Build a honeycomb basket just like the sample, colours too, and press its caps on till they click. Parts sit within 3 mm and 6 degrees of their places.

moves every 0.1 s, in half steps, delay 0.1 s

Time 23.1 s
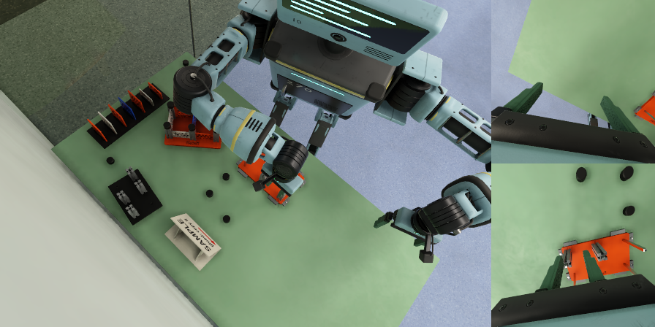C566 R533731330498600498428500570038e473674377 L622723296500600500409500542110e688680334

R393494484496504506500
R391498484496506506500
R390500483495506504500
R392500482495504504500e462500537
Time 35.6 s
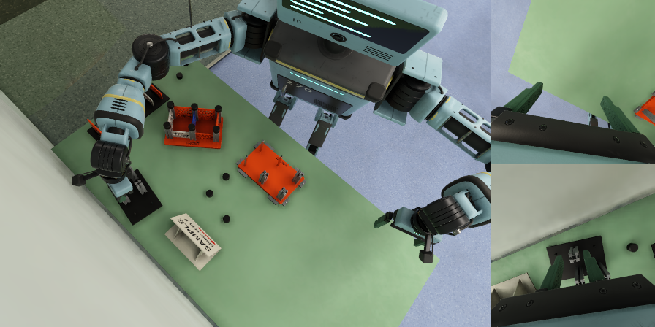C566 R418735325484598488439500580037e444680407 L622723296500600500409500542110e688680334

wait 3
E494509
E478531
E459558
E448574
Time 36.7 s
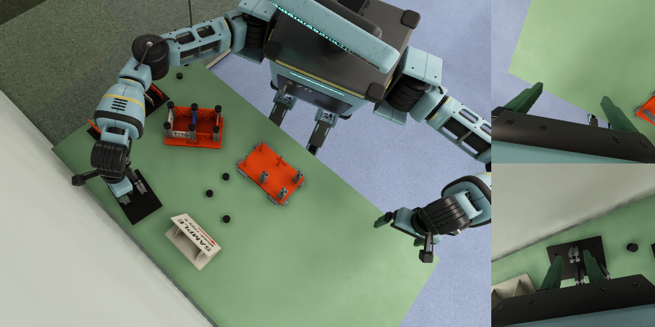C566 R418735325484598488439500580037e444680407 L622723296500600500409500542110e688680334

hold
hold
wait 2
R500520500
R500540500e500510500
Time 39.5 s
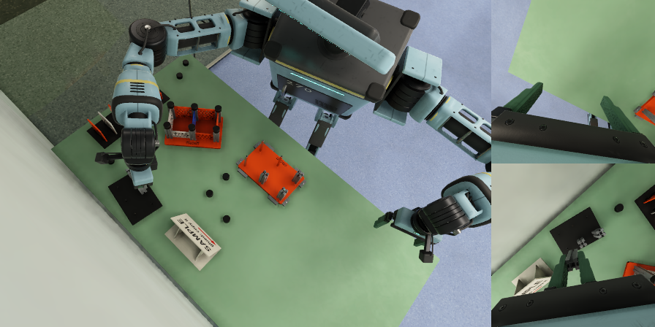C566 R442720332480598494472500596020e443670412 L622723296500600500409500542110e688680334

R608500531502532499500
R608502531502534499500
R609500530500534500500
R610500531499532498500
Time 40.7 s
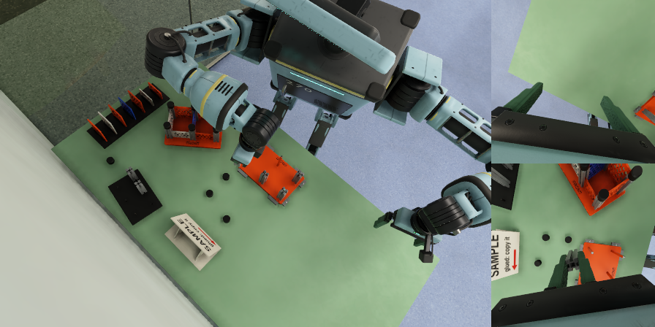C566 R512720353481598509545501589020e462660390 L622723296500600500409500542110e688680334

R608504531500534500500e562488452
R606504530500532500500e569486455
R591508527500526500500
R566512518
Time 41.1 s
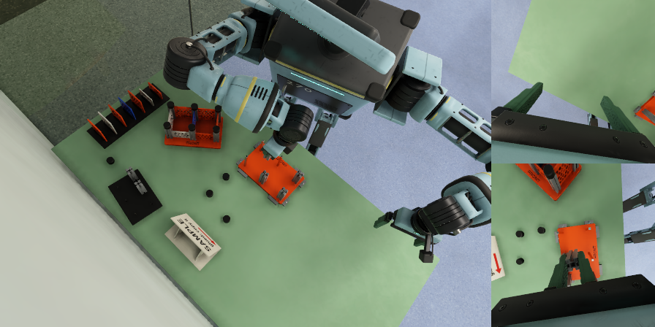C566 R536721359483598513565501576020e476657381 L622723296500600500409500542110e688681334

R539510510499504498500
R515506503
R503504500
hold
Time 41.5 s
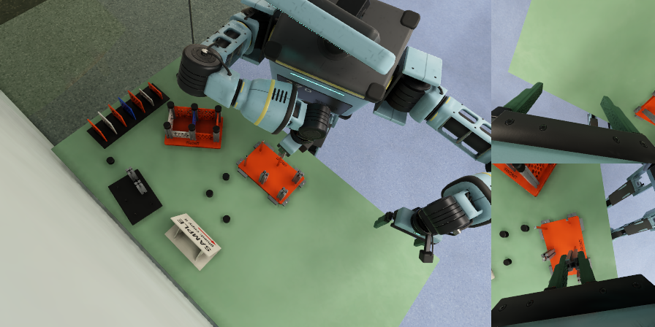C566 R543723361484598513568501573020e480657378 L622723296500600500409500542110e688681334

hold
hold
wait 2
R498506501502502499500
R498512501502504499500
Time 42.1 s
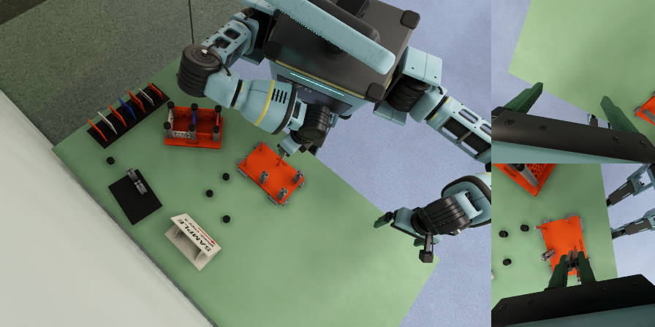C566 R543723361484598513568501573020e480657378 L622723296500600500409500542110e688681334

R500514500
R500516500
R500524500
R500532500
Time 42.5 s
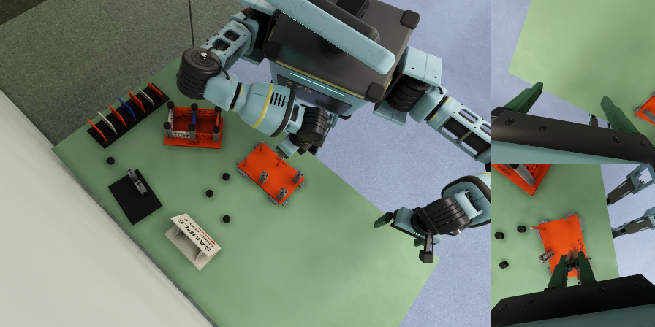C566 R543727361485598514569500572020e479659378 L622723296500600500409500542110e688681334

R501542502
R501550502
R500554503
R500552503e504520492
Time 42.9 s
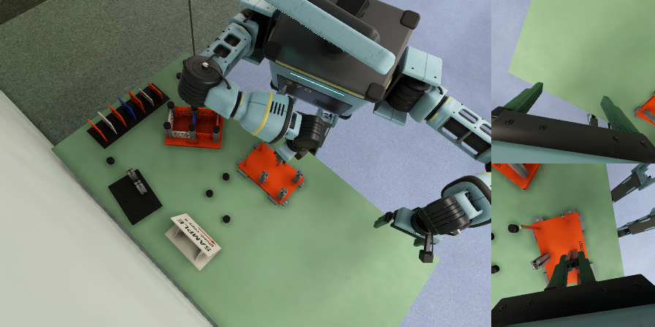C566 R543737361485598514569500572020e480664376 L622723296500600500409500542110e688681334

R501544502e502518493
R501532502
R500518503
hold
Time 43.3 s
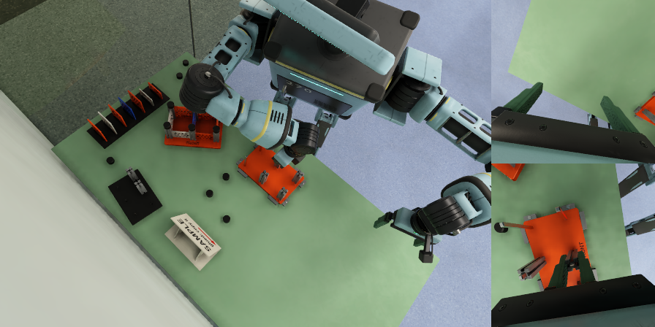C566 R543745361485598514569501572020e481669374 L622723296500600500409500542110e688681334

hold
R500500503500500500518
hold
hold
hold
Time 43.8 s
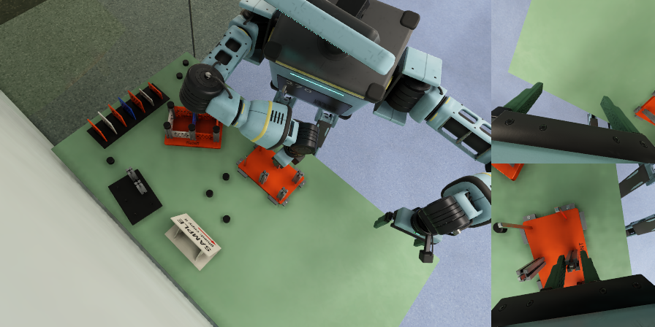C566 R543745361484598514569501572035e481669374 L622723296500600500409500542110e688681334

R502496499
R502478499
R496458498
R479444494500502500500
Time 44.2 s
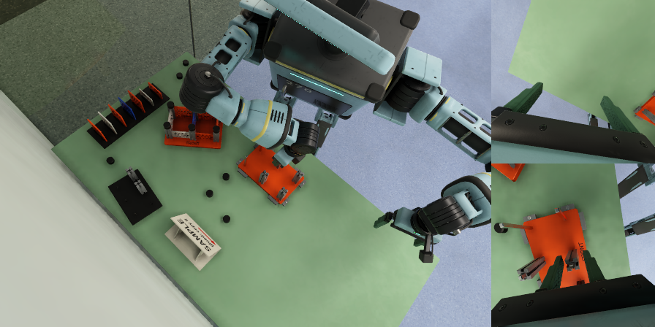C566 R543742361485598514569500572038e480667375 L622723296500600500409500542110e688681334

R458442490499502498500
R429464483497502497500
R407488478497504497500
R396502476497504497500e426508555
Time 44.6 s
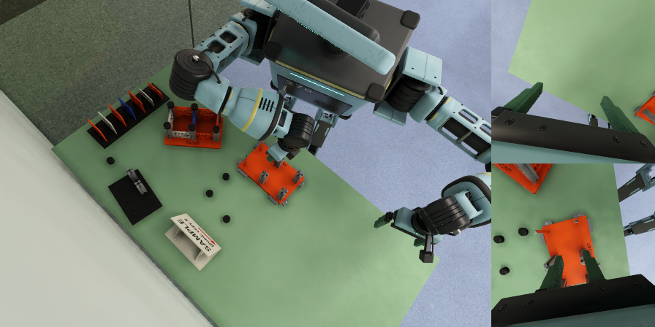C566 R534733359486598513570500571038e472663381 L622723296500600500409500542110e688681334

R396502476496504495500e430508560
R397502475496504495500e437510559
R397502475496504498500e446510557
R395500475496504498500e451510557
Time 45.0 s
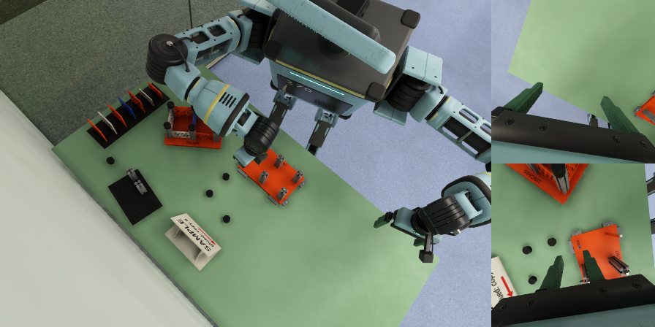C566 R508733353491599511573500569038e454666397 L622723296500600500409500542110e688680334

R395500475496504498500
R396500474495504497500
R397502475495504497500
R396502476496504498500
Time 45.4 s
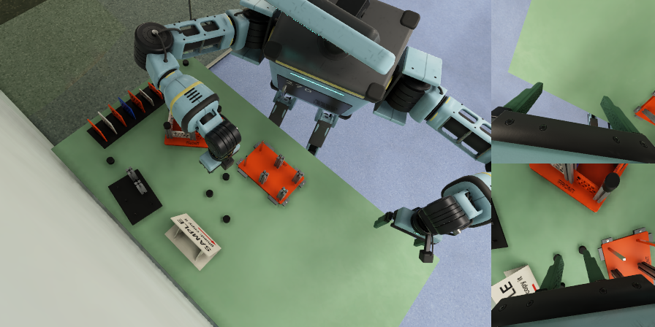C566 R488733348493599508575500567038e447668405 L622723296500600500409500542110e688681334

R397500475496506498500
R397500475495506497500e486508524
R396500474495504497500e490508519
R395500475495504497500e493508511
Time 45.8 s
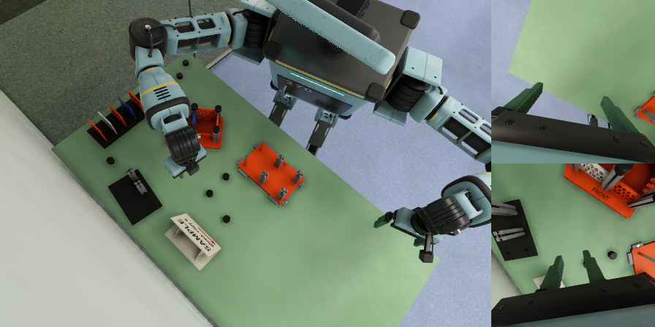C566 R465733343496600505577500564038e442672413 L622723296500600500409500542110e688680334

R396502476496504498500
R397502475496504498500
R406506476496504498500
R428512481
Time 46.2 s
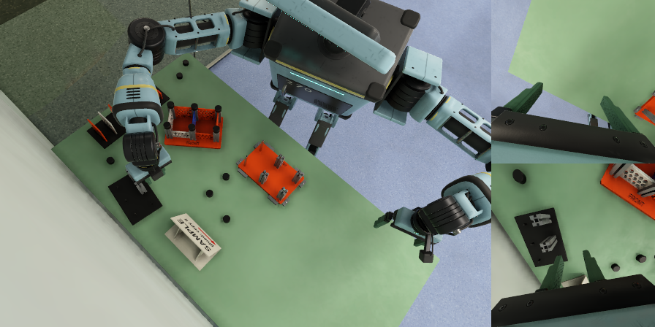C566 R439733337500600502579499561038e442675412 L622723296500600500409500542110e688680334

R454516488
R479512494
hold
R502502499
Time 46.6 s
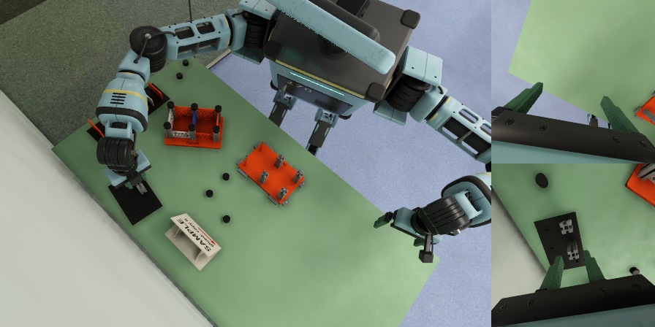C566 R431736335500600501580500560038e442677410 L622723296500600500409500542110e688680334

hold
hold
hold
hold
R500520500499500498500
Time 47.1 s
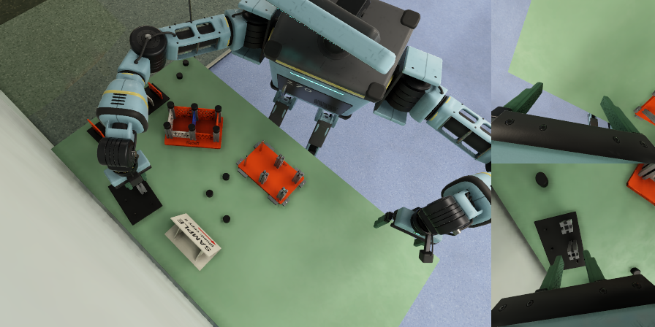C566 R431736335500600501580500561038e442677410 L622723296500600500409500542110e688680334

R502540499
R500546500
R500538500
R500522500
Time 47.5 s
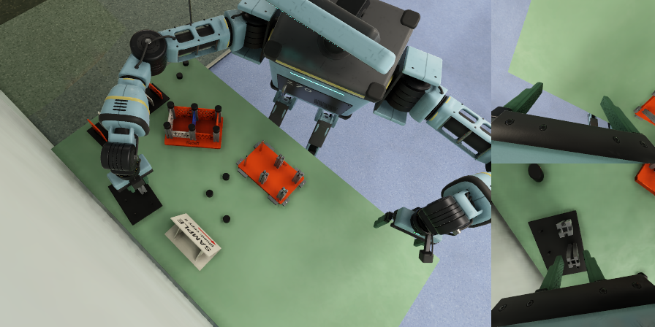C566 R431745334500600500580500561038e442681410 L622723296500600500409500542110e688680334

R501508502
hold
R500500500
R499500498500500500462
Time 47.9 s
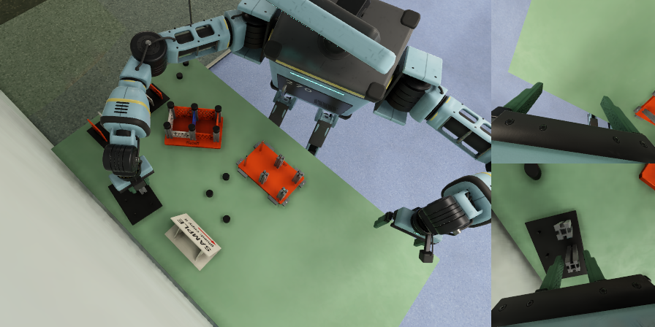C566 R431746335500600500580500561038e442681410 L622723296500600500409500542110e688680334

hold
hold
hold
R500496500
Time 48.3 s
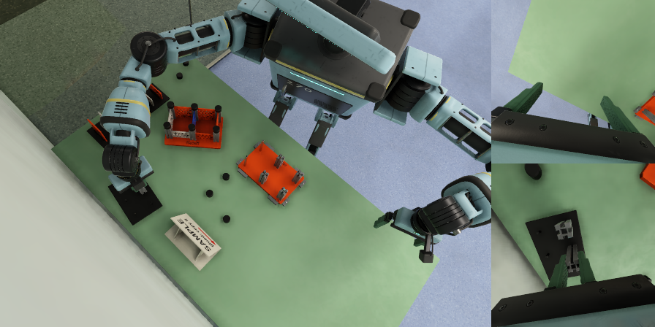C566 R431746334500600500580500561020e442681410 L622723296500600500409500542110e688680334

R500478500
R503456500
R517434505
R533418509e497456515
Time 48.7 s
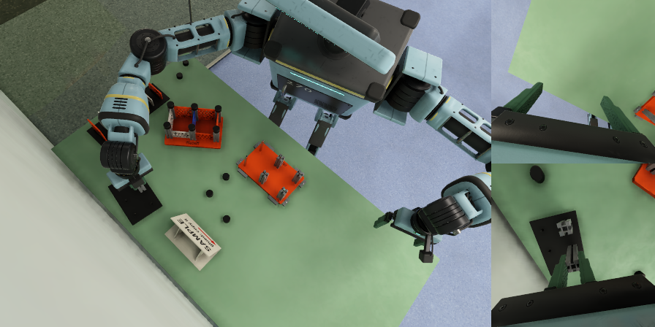C566 R431739335500600500580500561020e442679410 L622723296500600500409500542110e688680334

R555424517
R577442525502498499500
R591460527502496499500
R595472528500494500500
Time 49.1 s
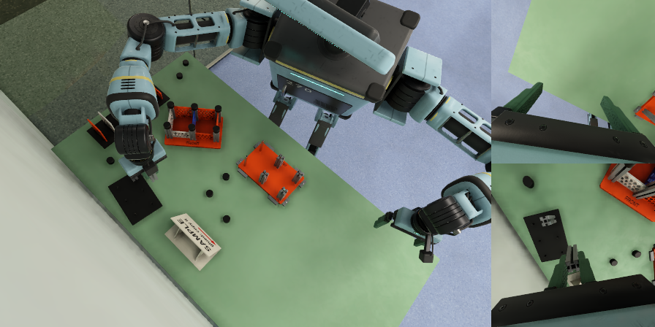C566 R448723340500600500579500562020e441670416 L622723296500600500409500542110e688681334

R598482529500492500500
R601488529502492499500e502482506
R602494531500494497500
R602498531500494497500
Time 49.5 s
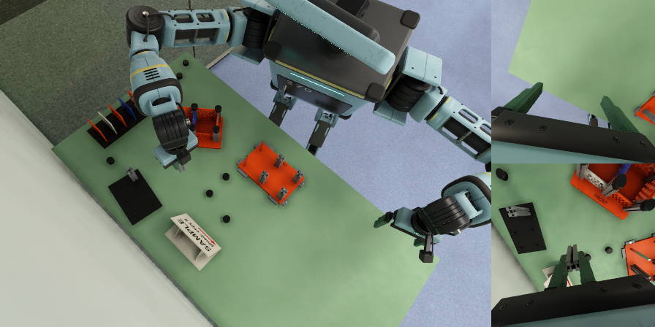C566 R467720345500600500575501566020e441667418 L622723296500600500409500542110e688681334

R601500529500492500500
R602500528500492500500
R602502531502492499500e517480473
R601502529500492497500
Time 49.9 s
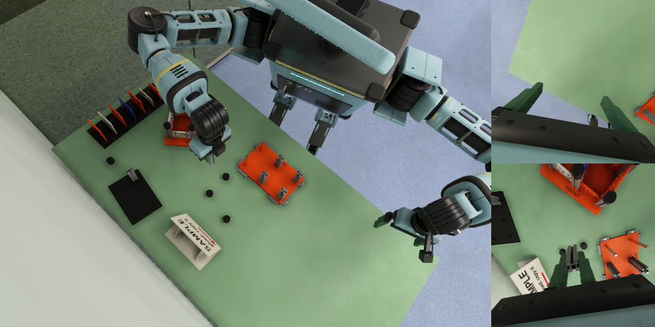C566 R492721353499600500571501570020e444664413 L622723296500600500409500542110e688680334

R598504529499494498500
R594508530500494500500
R573508523
R550510514500498497500
